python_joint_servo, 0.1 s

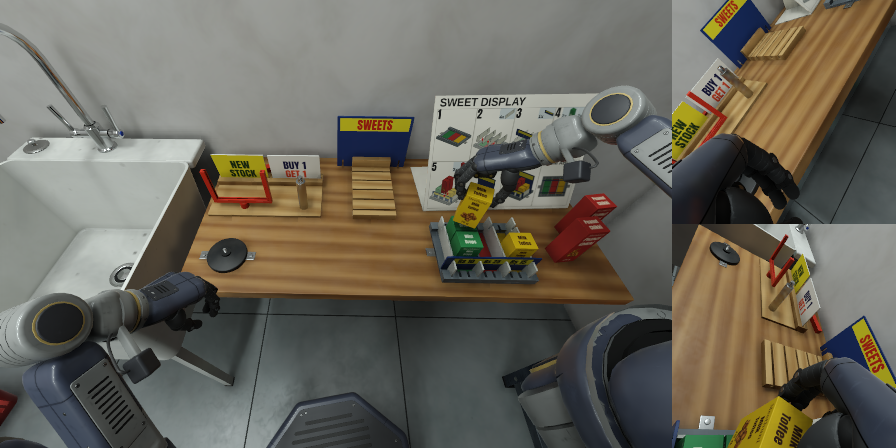R joints 81 88 -85 85 116 -70 -52, 465 -370 188, 0 0 -100, 61 79 1, 45, tips 15 14 124, 24 74 125, 6 75 125, -10 42 56, -22 42 51. L joints 31 3 -8 133 36 -112 -42, 332 199 102, 0 0 -100, -77 64 0, 14, tips 15 -32 124, 24 -61 126, 7 -60 125, -10 -40 66, -22 -40 59. Torso joints 539. Base. Camera 107 -14 614, 61 -10 -78, -16 -99 0
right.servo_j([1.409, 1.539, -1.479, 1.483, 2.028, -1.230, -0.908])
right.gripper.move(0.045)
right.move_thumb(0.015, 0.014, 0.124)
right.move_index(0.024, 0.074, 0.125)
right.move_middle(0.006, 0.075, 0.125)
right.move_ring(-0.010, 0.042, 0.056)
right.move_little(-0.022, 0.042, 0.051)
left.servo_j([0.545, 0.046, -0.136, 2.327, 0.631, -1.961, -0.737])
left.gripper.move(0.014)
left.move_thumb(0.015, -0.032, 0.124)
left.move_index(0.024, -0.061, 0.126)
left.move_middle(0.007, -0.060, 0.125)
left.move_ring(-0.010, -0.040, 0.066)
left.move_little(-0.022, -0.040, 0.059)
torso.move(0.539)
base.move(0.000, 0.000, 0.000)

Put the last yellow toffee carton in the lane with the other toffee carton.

right.servo_j([1.351, 1.548, -1.429, 1.209, 2.110, -1.491, -1.262])
right.gripper.move(0.030)
right.move_thumb(0.015, 0.027, 0.123)
right.move_index(0.023, 0.068, 0.124)
right.move_middle(0.006, 0.068, 0.123)
right.move_ring(-0.010, 0.042, 0.057)
left.servo_j([0.544, 0.053, -0.136, 2.329, 0.634, -1.968, -0.731])
left.move_ring(-0.010, -0.040, 0.065)
left.move_little(-0.021, -0.040, 0.059)
torso.move(0.538)
